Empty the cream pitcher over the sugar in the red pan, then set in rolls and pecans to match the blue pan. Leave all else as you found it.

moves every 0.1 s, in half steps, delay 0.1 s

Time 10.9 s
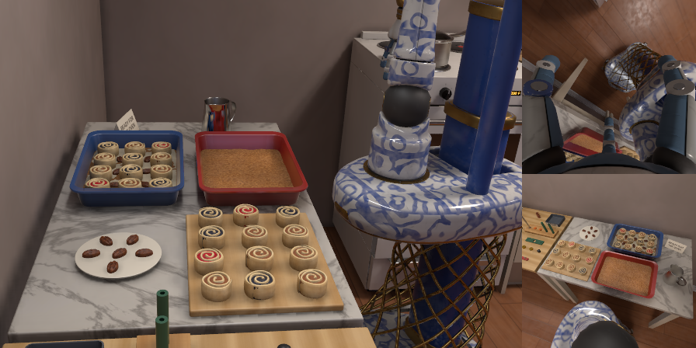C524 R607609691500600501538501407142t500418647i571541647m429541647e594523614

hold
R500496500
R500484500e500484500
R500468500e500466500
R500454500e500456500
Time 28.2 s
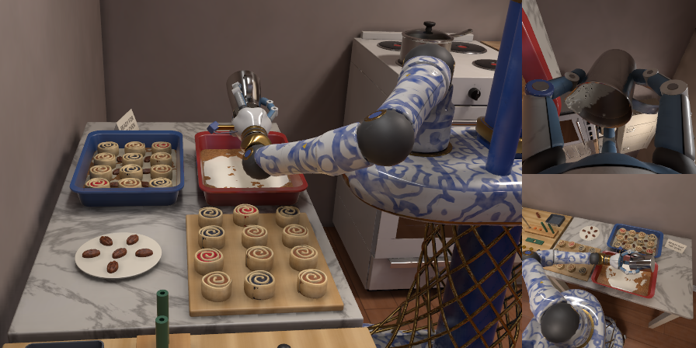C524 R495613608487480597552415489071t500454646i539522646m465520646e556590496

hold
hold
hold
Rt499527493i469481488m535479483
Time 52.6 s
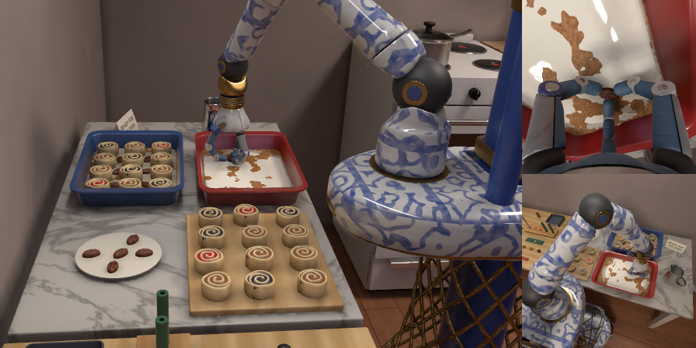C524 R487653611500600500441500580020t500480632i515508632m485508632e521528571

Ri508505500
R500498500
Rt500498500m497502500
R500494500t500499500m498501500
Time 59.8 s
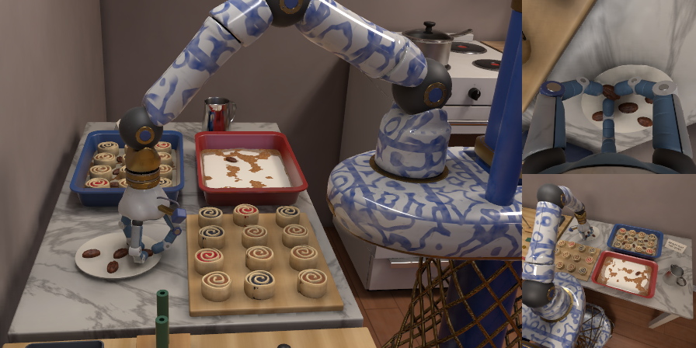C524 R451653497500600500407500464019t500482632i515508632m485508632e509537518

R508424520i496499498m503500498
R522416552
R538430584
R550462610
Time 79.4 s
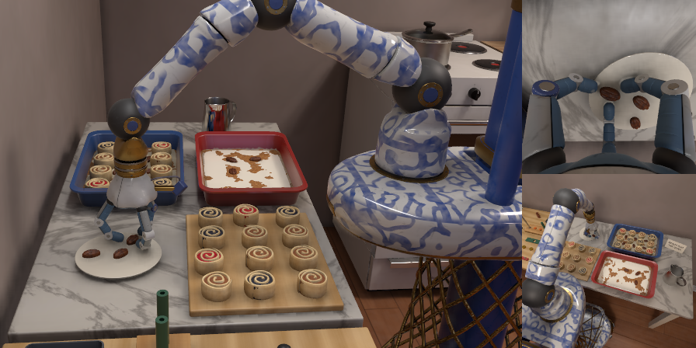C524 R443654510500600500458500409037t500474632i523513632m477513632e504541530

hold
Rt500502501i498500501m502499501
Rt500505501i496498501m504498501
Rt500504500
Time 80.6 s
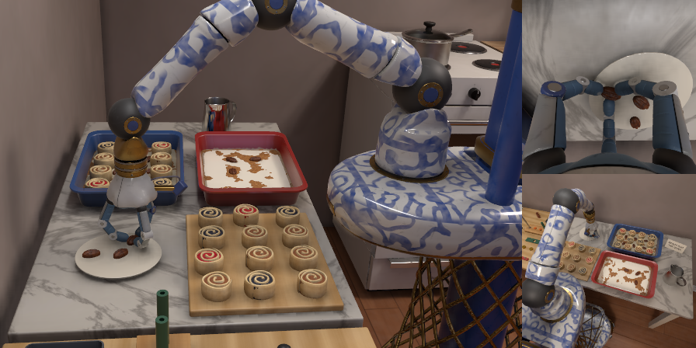C524 R443654510499600500458500409020t500482633i516509633m485509633e504541530

R500494500
R500482502i497498498m503499498
R502460502
R504438506
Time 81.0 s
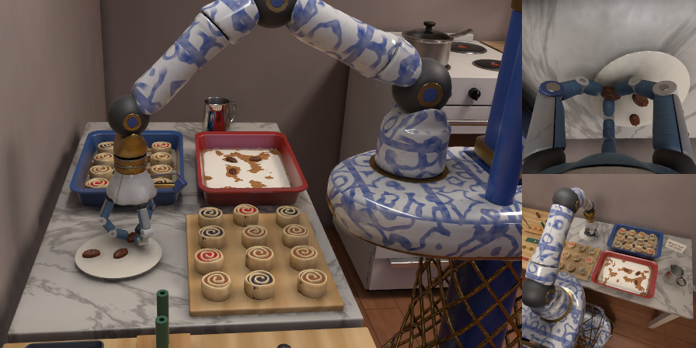C524 R443651510500600500458500409020t500481632i516508632m485508632e505540530

R520422526i496499498
R540420554
R558442582
R570472598t500501500
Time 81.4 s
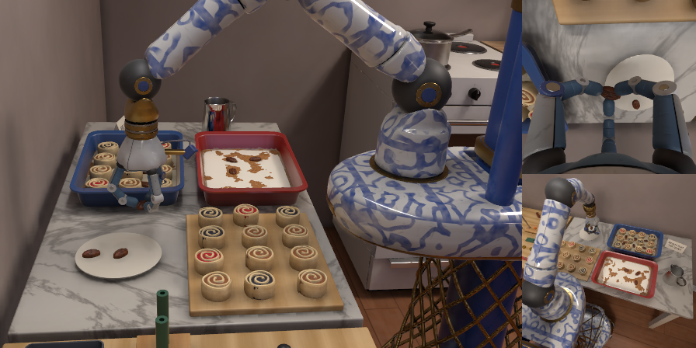C524 R449636517499600500458500409019t500482632i516508632m485509632e512528534

R574492606
R576498606
R578500606500500498500
R578500606
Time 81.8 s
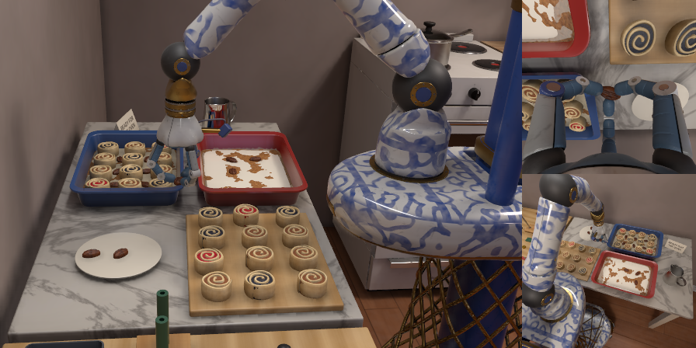C524 R465634540499600500458499409019t500481632i516508632m485508632e523517545

R576500608
R576500606
R576500606
R576500606
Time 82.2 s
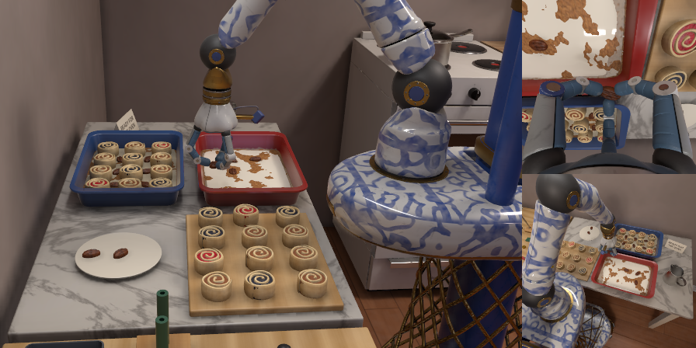C524 R481634562499600500458499409019t500481632i516508632m485508632e533510556

R576500606500500498500
R574502604
R570506596
R560512584
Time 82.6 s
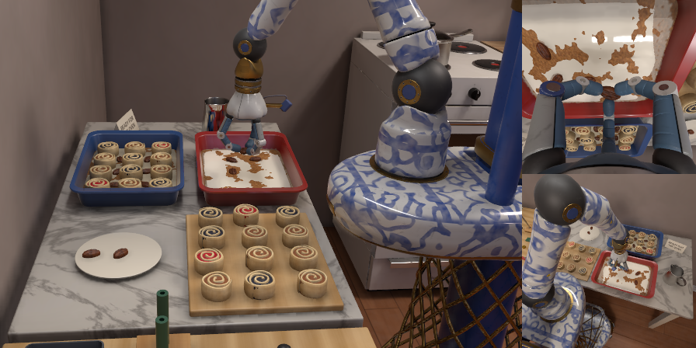C524 R498635585499600499458499409019t500481632i516508632m485508632e543508566

R542520560
R524526536
R510520514
hold
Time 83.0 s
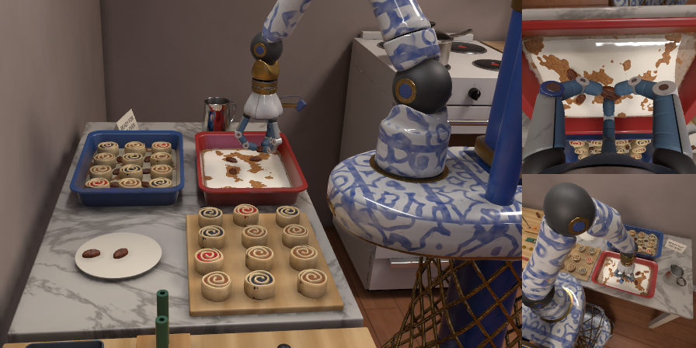C524 R506639596500600500459499409019t500481632i516508632m485508632e547509573

hold
hold
R500520500i496500498
R500542500
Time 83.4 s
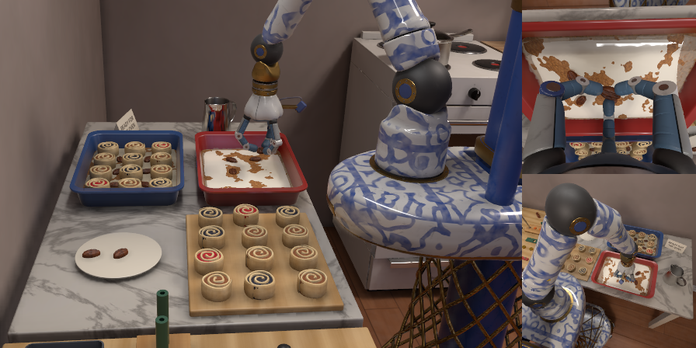C524 R506640596500600500458500409019t500481632i516508632m485508632e546510573

R498552498
R498550498
R500542498
R500534500
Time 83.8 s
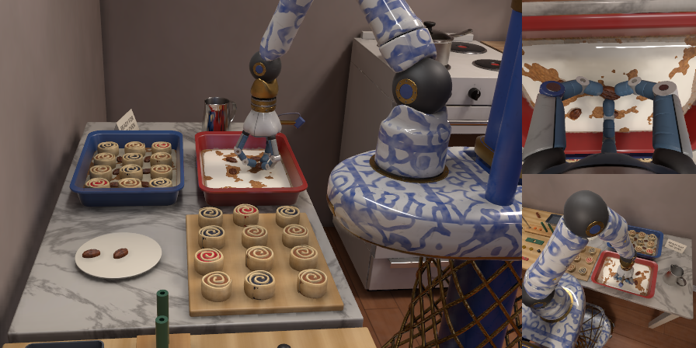C524 R506651596500600500458500409019t500482632i515509632m485508632e540515577

R500518500
R500506500t500502499i497498498m504498498
hold
hold
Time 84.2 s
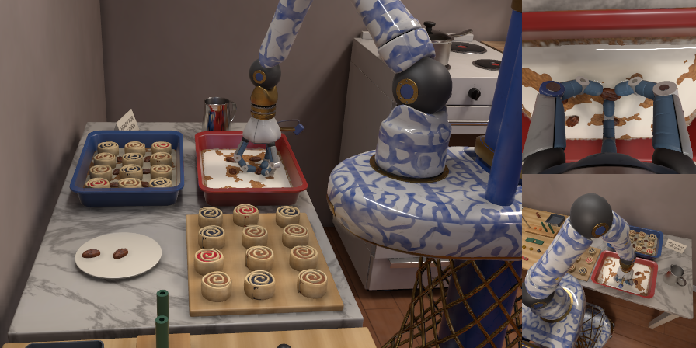C524 R506654596500600500458500409020t500481632i515509632m485509632e537518579

hold
hold
R502500498t500500499i499499499m502499499
Rt500496500i503502500m497502500
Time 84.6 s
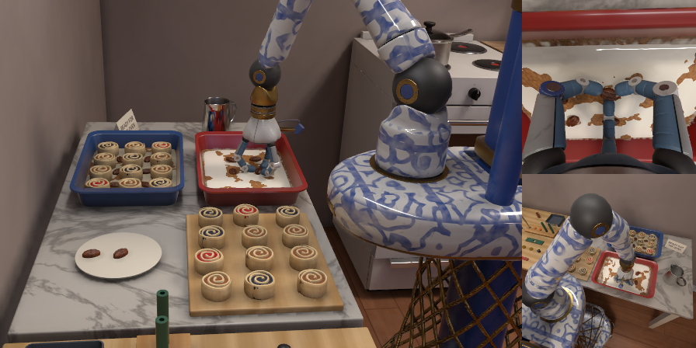C524 R506654596500600500458500409020t500481632i515509632m485509632e537518579

R500500500t500492502i507504501m493504501
Rt500493501i507505501m492505501
R500498500t500494501m493504501
Rt500496501i504502501m495503501
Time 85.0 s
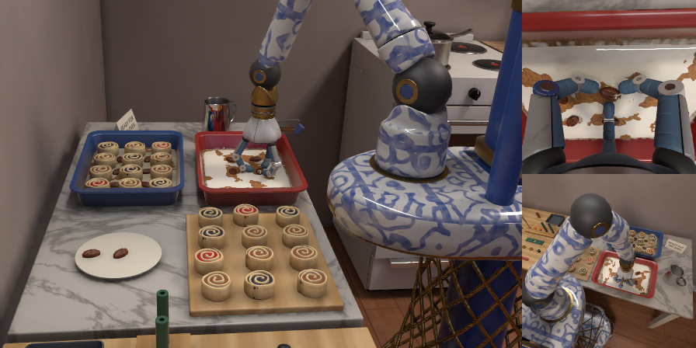C524 R506654596500600500458500409033t500475632i521512632m479512632e537518578

R500494500i502501501
R500466500i501500500
R496436496500502500500t500501500m501500500
R480416474500504500500
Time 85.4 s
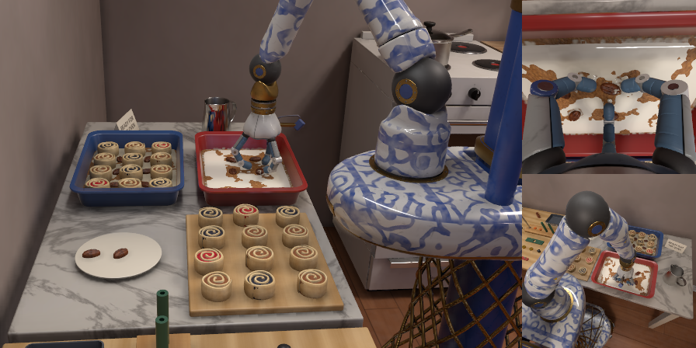C524 R506649595500600500458500409039t500472633i523513633m475514633e539516577

R458414446500506500500m502499500
R436442418500508498500m501499500
R422474400498510498500
R414494392498510500500
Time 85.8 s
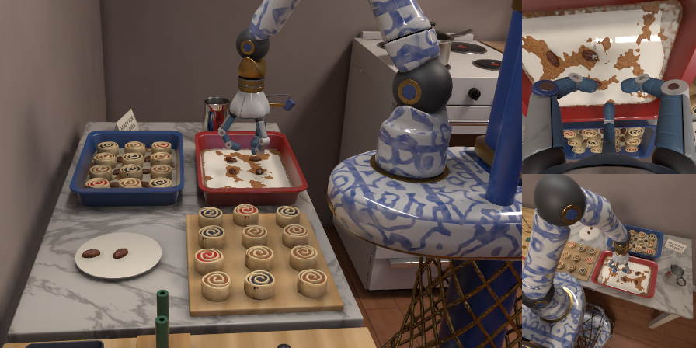C524 R495634582500600501454501411037t500473633i523513633m477513633e544508566

R414498390500510500500
R416500390500510500500
R416500390500512502500
R416500392498512502500
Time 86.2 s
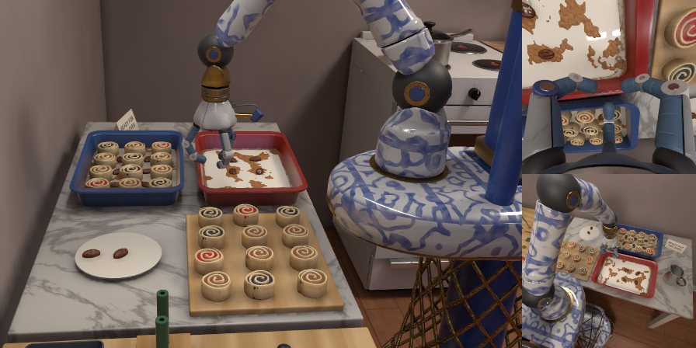C524 R477634559501600500447501415037t500473633i523513633m477513633e533511556

R416500390498510502500
R416502390500510500500
R416500392500512500500
R416500392500512502500
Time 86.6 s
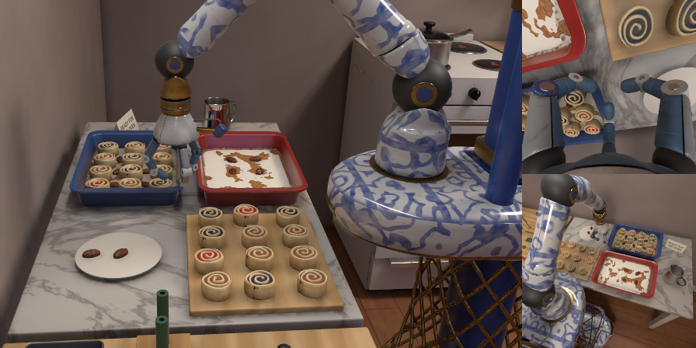C524 R459634536501600500440501420037t500473633i523513633m477513633e522518545

R414500392500510502500
R414502390500510502500
R416502392498510502500
R422508402498510502500
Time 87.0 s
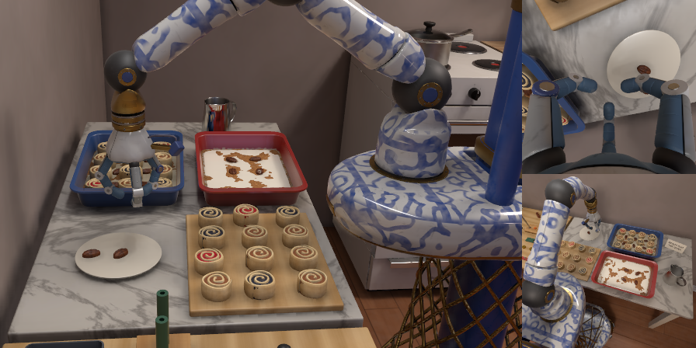C524 R441634512501600500433501425037t500473633i523513633m477513633e511531532

R430516414500510502500
R452530440
R476536468498502504500
R490524492
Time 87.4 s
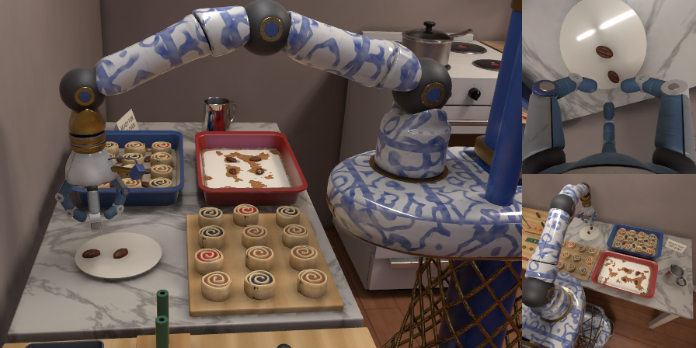C524 R428638496502600500430501429037t500473633i523513633m477513633e502551520

R496508500
hold
R500498502500500500500
hold
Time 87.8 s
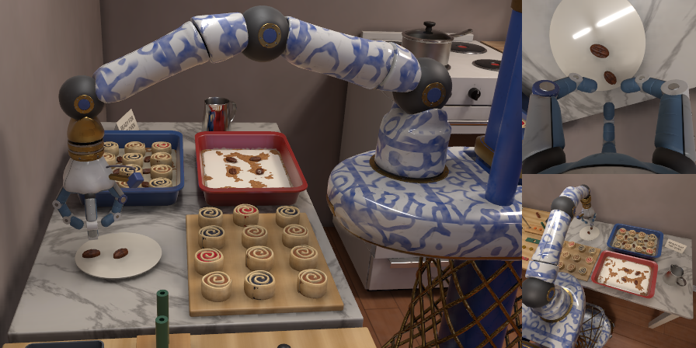C524 R428640496500600500429500429037t500473633i523513633m477513633e501553519

hold
R500500500
hold
R498500500500482500500
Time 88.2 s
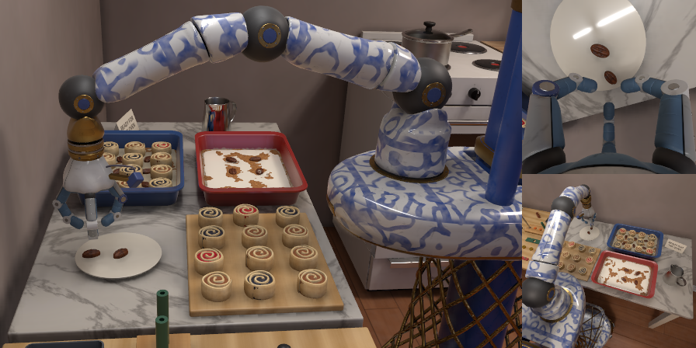C524 R428640496500600500429500429037t500473633i523513633m477513633e501553519

R494500498500458500500
R492500498500442500500
R490500498500436500500
R492500498500442500500
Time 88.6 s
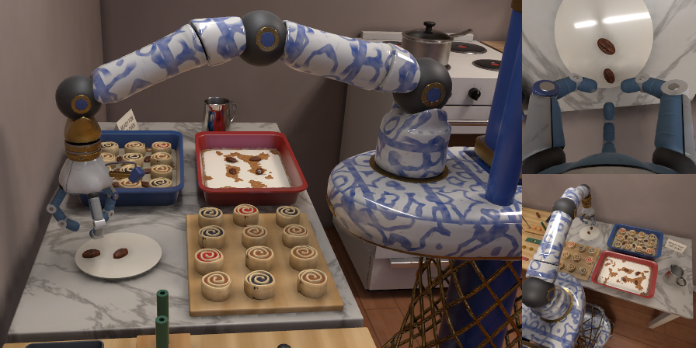C524 R426640495500600500455500411037t500473633i523513633m477513633e501555520

R494500498500456502500
R498500498500476502500
R498498498500490500500
hold
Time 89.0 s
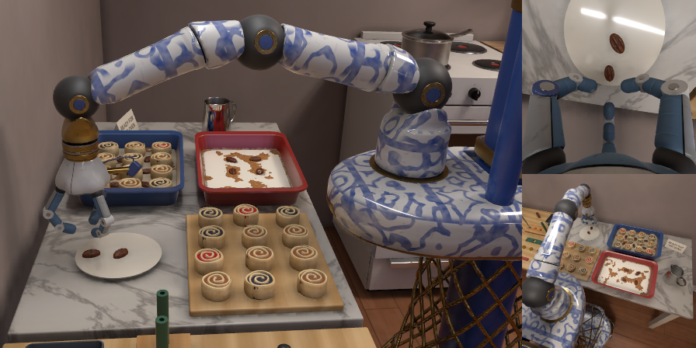C524 R425640495500600500481500402037t500473633i523513633m477513633e500557520

R500500500
hold
hold
R500520500500498500500
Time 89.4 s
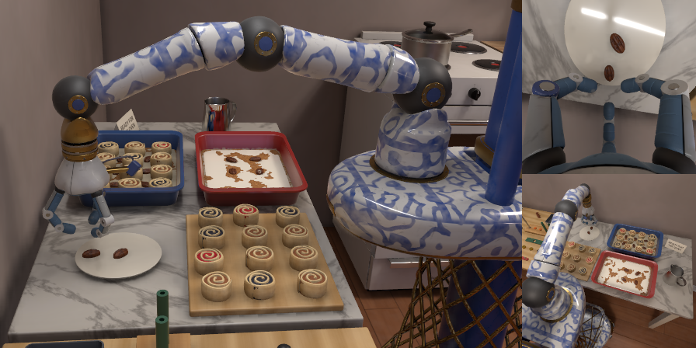C524 R425640495500600500482500402037t500473633i523513633m477513633e500558520

R502540500500494500500
R502548500500492500500
R502546500500492500500
R500540500
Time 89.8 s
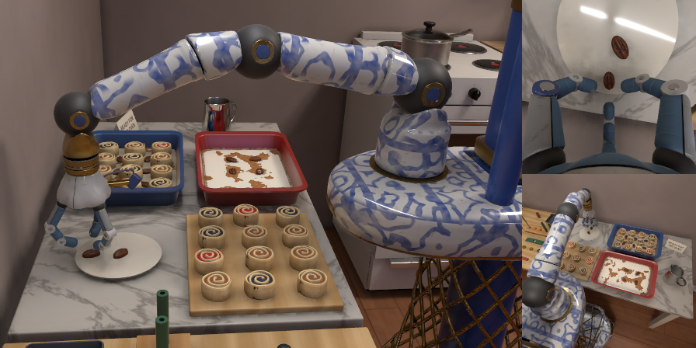C524 R425648495500600500486500401037t500473633i523513633m477513633e499561520

R500534498500496500500
R500518500
hold
R500502500
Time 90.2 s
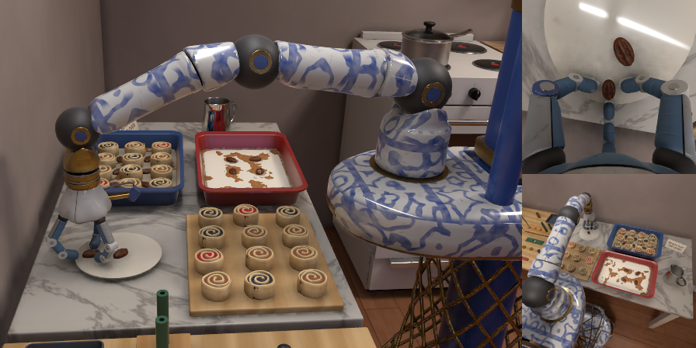C524 R425654495500600500488500401037t500473633i523513632m477513632e498566519

hold
hold
Ri500500501
Rt500505500i496498501m504498501
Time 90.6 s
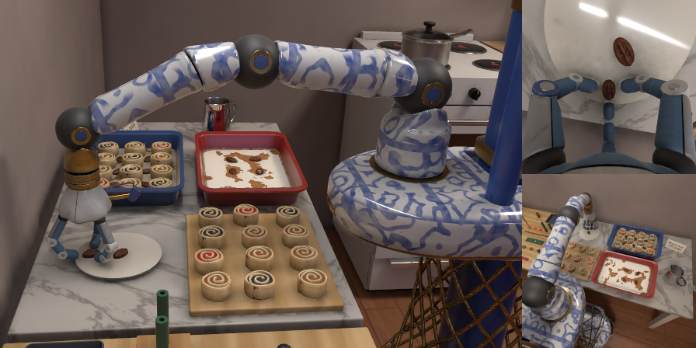C524 R425654495500600500488500401037t500473633i523513632m477513632e498566519

Ri496498500
Ri496498500m504498500
Rt500503500i496498500m504498500
Rt500503500i496498500m504498500
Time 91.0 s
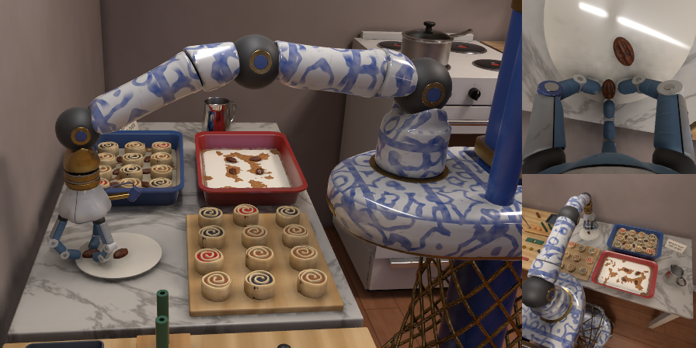C524 R425654495500600500488500401027t500478633i519511632m481511632e498566519

Rt500503500i496498500m504498500
Rt500503500i496498500m504498500
Rt500503500i496498500m504498500
Rt500499500i500500501m499500500
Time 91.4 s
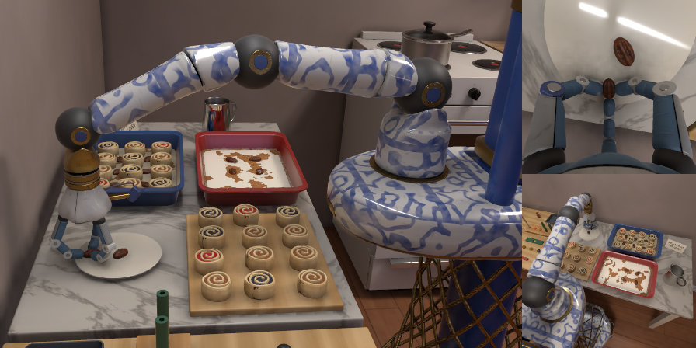C524 R425654495500600500488500401019t500481633i515509632m486509632e498566519

Rt500501498i497498498m502499498
Rt500502498
Ri496498498m504498499
R500496500i497498498m503498499
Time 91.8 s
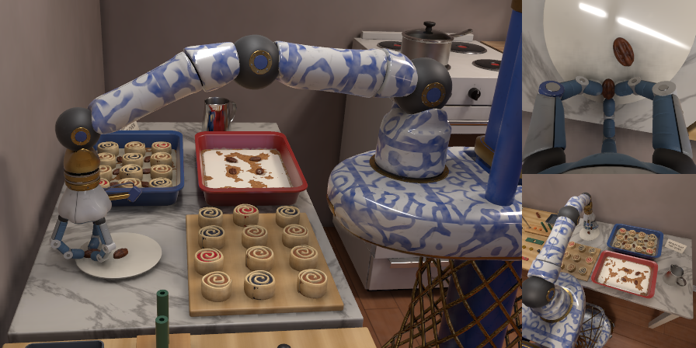C524 R425654495500600500488500401019t500481632i515509632m486508632e498566519

R500488500
R500470500i497497498
R500450502
R510432514
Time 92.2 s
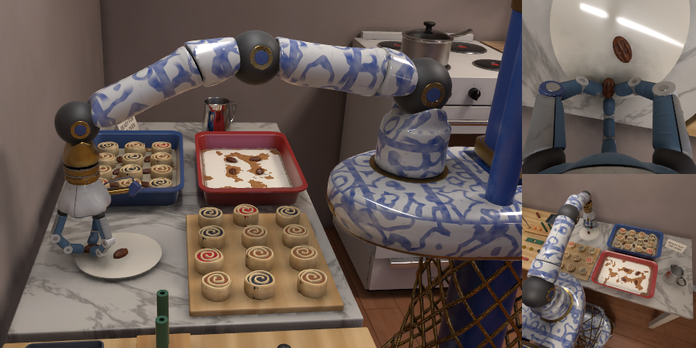C524 R425650495500600500488500401018t500481632i515509632m487508632e499564520

R530420536
R550428562
R568456584500498500500
R576482596
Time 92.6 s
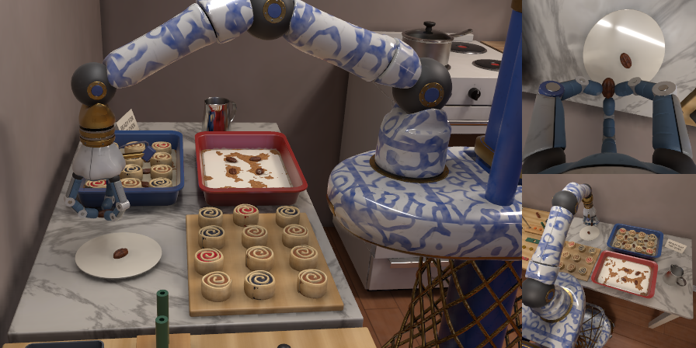C524 R433635504499600500488500401018t500481632i515509632m487508632e503545526

R580494600
R580498600
R580500600t500503499i498496498
R580500600
